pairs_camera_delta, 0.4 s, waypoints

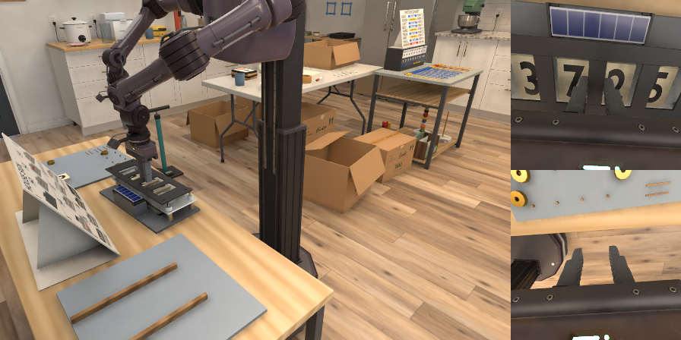R -540 -179 1468, 1 89 45, -68 -32 66, 35. L -355 21 1121, 1 89 46, -74 -30 60, 21. Base. Camera 618, -1 -89 -46

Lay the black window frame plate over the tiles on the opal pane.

R: position x=+0 y=+0 z=+0 | L: position x=+9 y=+13 z=+16 rotation rx=+0.0 ry=+0.1 rz=+0.0 grip=-21 | base forward=+0 left=+0 turn_left=+0.0
